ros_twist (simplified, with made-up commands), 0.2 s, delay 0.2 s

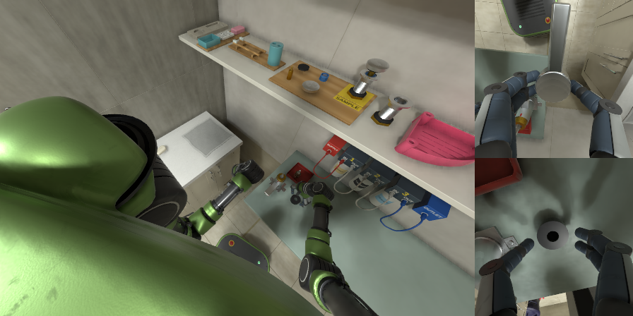R 535 -110 50, -3 -5 -100, -43 -90 6, 64, tips 0 -40 145, 12 40 146, -12 41 147. L 380 193 190, -2 -5 -100, 26 96 -6, 41, tips 0 30 145, 12 -29 146, -12 -27 146. Base. Camera 92 36 976, 45 28 -85, 52 -85 0

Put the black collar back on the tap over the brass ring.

right_twist: {linear: {x: 0.005, y: -0.001, z: -0.035}, angular: {x: 0.00, y: 0.00, z: 0.00}}
right_gripper: {position: 0.070}
right_thumb: {thumb_x: 0.000, thumb_y: 0.000, thumb_z: 0.000}
right_index: {index_x: 0.000, index_y: 0.000, index_z: 0.000}
right_middle: {middle_x: 0.000, middle_y: 0.000, middle_z: 0.000}
left_twist: {linear: {x: 0.000, y: 0.000, z: 0.000}, angular: {x: 0.00, y: 0.00, z: 0.00}}
left_gripper: {position: 0.026}
left_thumb: {thumb_x: 0.000, thumb_y: 0.000, thumb_z: 0.000}
left_index: {index_x: 0.000, index_y: 0.000, index_z: 0.000}
left_middle: {middle_x: 0.000, middle_y: 0.000, middle_z: 0.000}
cmd_vel: {linear: {x: 0.000, y: 0.000}, angular: {z: 0.00}}
